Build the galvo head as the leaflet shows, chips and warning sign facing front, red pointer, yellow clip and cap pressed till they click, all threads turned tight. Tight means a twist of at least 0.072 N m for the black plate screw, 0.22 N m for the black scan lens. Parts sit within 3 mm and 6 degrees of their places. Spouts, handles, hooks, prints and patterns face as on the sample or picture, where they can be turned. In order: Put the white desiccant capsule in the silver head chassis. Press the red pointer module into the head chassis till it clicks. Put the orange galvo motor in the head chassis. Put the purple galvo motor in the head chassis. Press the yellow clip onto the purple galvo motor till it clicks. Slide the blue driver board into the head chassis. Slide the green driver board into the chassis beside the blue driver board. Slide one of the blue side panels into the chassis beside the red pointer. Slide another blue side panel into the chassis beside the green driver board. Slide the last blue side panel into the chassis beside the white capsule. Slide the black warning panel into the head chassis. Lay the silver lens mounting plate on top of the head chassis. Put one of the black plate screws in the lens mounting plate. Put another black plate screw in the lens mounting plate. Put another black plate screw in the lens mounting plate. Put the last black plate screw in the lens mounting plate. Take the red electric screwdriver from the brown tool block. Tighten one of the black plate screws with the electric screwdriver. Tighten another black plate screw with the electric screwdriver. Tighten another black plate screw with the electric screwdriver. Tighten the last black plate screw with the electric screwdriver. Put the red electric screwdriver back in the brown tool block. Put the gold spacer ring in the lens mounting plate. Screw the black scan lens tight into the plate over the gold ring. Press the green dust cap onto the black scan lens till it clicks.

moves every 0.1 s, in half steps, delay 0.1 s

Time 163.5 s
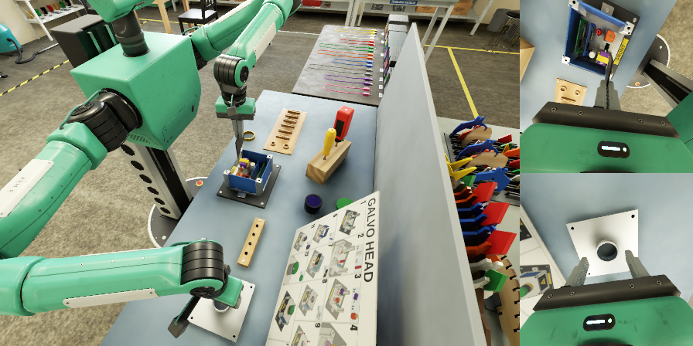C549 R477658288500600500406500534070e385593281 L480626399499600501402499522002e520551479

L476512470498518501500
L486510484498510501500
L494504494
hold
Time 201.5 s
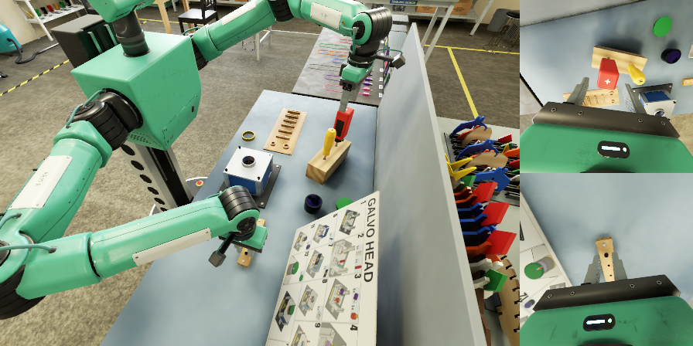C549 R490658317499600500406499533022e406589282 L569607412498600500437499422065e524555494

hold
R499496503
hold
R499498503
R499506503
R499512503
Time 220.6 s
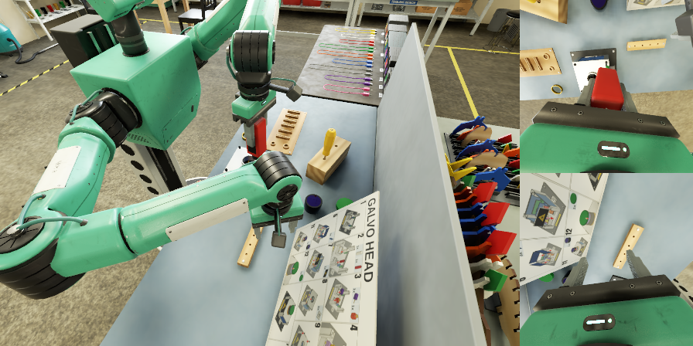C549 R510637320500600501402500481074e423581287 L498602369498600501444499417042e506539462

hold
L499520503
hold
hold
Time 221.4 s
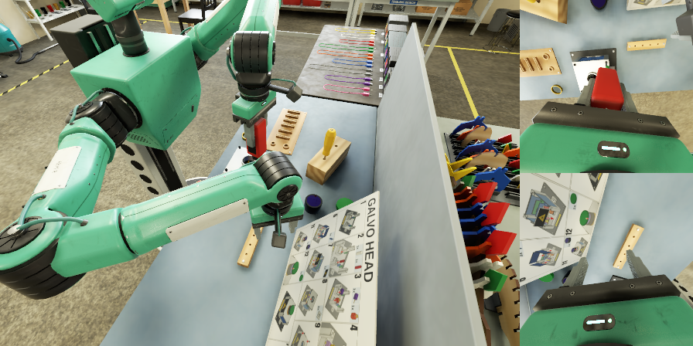C549 R510637320500600501402500481074e423581287 L498602369498600501444500417042e506539462

hold
hold
L501520502
hold
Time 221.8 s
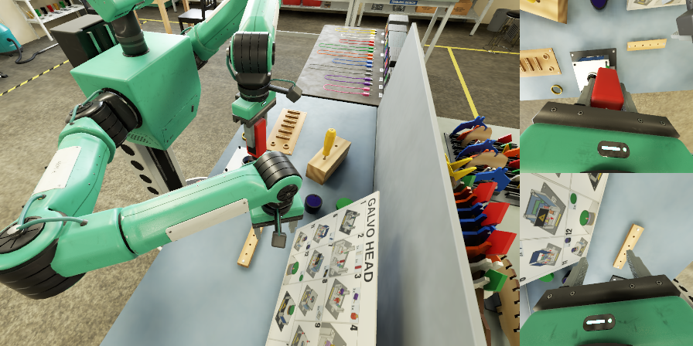C549 R510637320500600501402500481074e423581287 L498602369498600501444499417042e506539462

L498520501
hold
L499520503
hold
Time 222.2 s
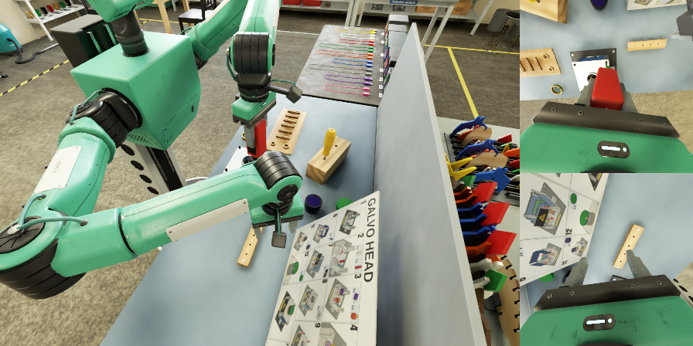C549 R510637320500600501402500481074e423581287 L498602369498600501444500417042e506539462

hold
hold
hold
hold
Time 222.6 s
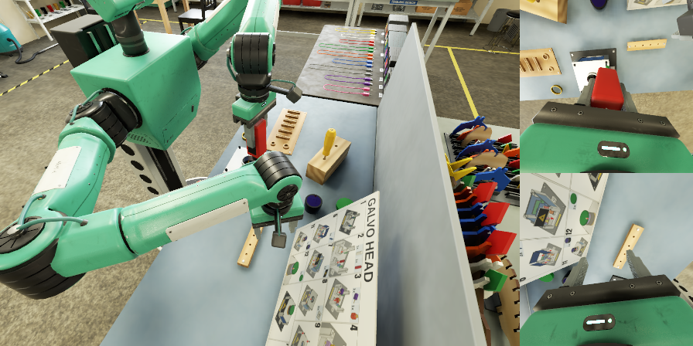C549 R510637320500600501402500481074e423581287 L498603369498600501444499417042e507539462

hold
hold
hold
hold
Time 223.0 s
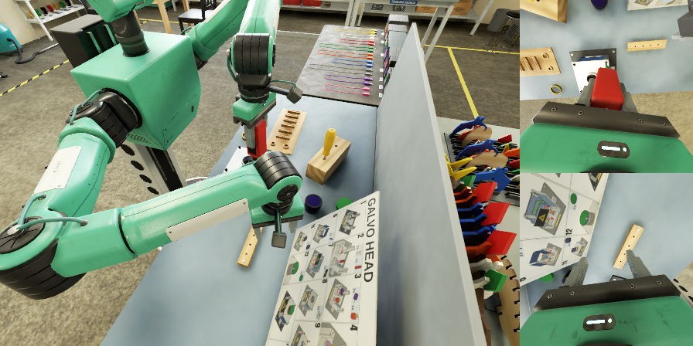C549 R510637320500600501402500481074e423581287 L498603369498600500445499417042e507539462

hold
hold
hold
hold
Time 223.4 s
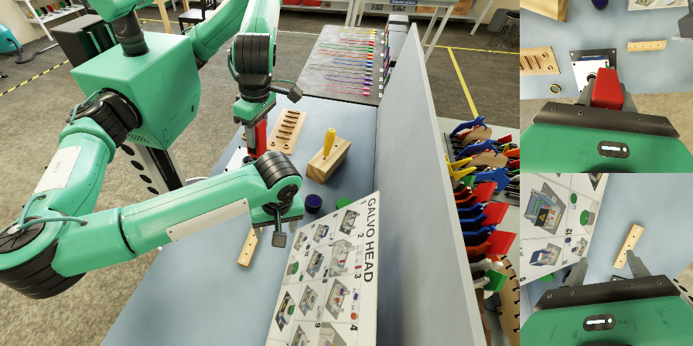C549 R510637320500600501402500481074e423581287 L498603369498600500445499416042e507539462

L498508501
L499498503
L499490503
L497480503
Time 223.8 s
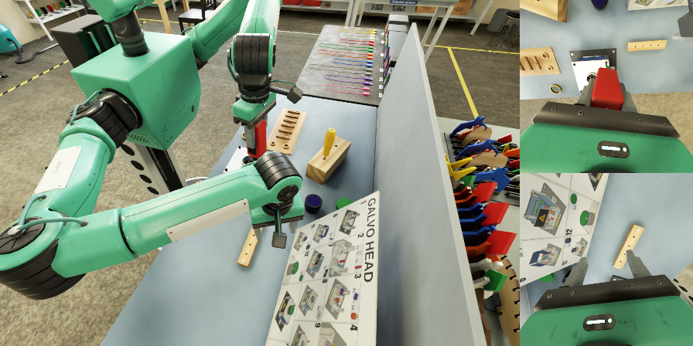C549 R510637319500600501402500481074e423582287 L499603369498600501445500417042e506539462

L491470505
L480460509
L459458517
L437458525
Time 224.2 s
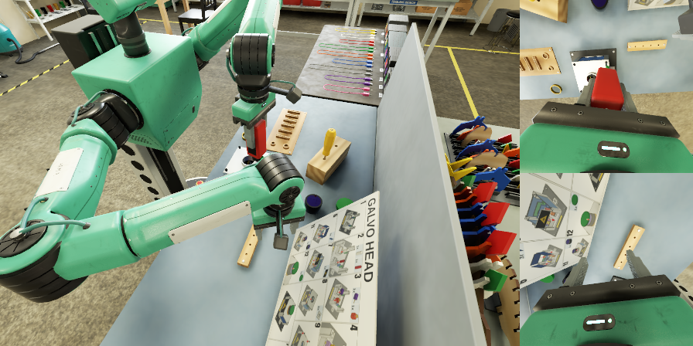C549 R511637319499600501402500481074e423581287 L497603369500600500445500417042e505536464

L418476532e486478509
L419500529e484478508
L426502525e485482505
L438502522e489486504
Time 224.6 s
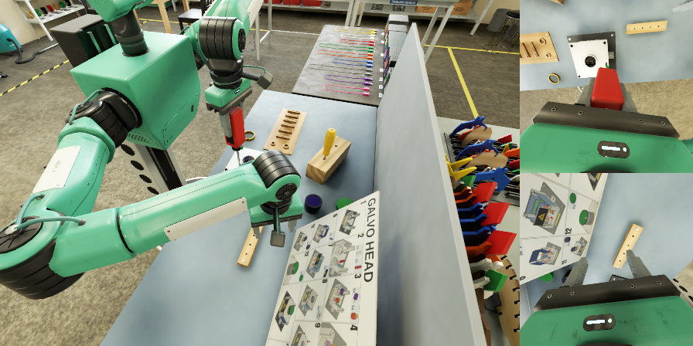C549 R510637320500600501402500481074e423581287 L478598376499600501443500418042e501531466

L457504518e492492503
L472504512
L486502507
hold
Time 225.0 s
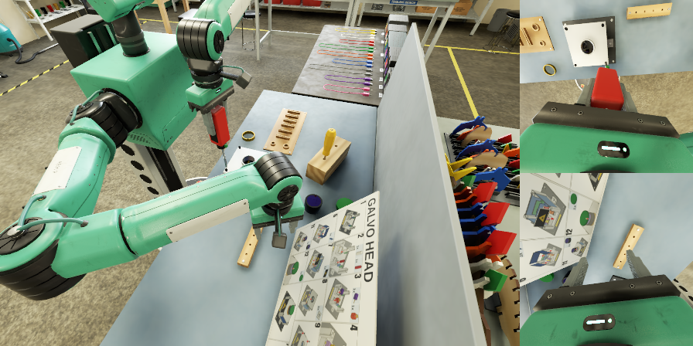C549 R510637320500600501402500481074e423581287 L472599378498600501444500417042e500529466

hold
hold
L499498504
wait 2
L499496503
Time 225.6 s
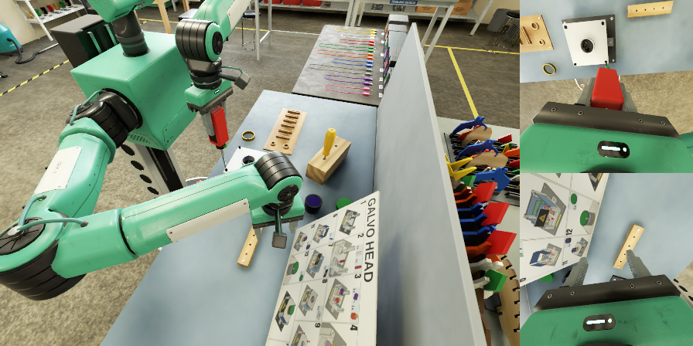C549 R510637320500600501402500481074e423581287 L472599378498600501444500417042e500529467

hold
L497498503
L498502505
L499504504
L499504504
L499504503
